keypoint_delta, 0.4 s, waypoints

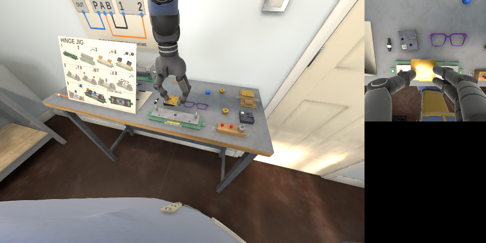R -38 322 419, 3 100 1, 95 -3 -30, 38, tips 0 -33 176, 15 27 178, -15 29 177. Base. Camera 426, 0 75 66, 100 0 0

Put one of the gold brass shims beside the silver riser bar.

R435508487513500494485501504t500506498i500494499m500499500 B500500500
